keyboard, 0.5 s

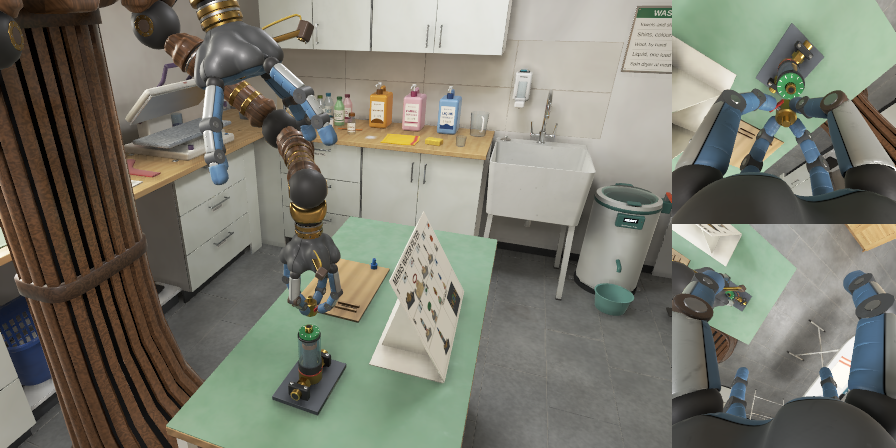R -102 200 679, 31 94 -15, -50 3 -87, 195, tips 0 -110 179, 109 0 179, 0 109 179, -109 0 179. L -60 624 885, 0 100 0, -50 0 -87, 24, tips 0 24 178, 28 0 177, 0 -20 178, -24 0 178. Base. Camera 847, 0 43 90, 100 0 0

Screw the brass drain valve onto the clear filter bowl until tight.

L> a4 f12 s20 q5 x15
